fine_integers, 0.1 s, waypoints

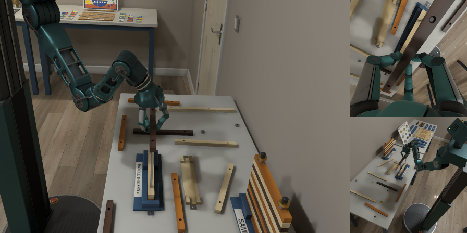R 507 -227 251, 5 2 -100, -99 -11 -5, 22, tips 0 -25 152, 14 8 150, -14 8 150. Base. Camera 606 -1209 864, -1 87 -50, 100 5 6
50707,-22715,25123,-22993,20655,-362,2198,0,-2476,15185,1417,818,15010,-1450,837,14977,0,0,0

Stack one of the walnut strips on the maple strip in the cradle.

50702,-22712,24131,-22936,20675,-345,770,0,-596,14301,1094,-295,14625,-1337,-270,14669,-23,0,13
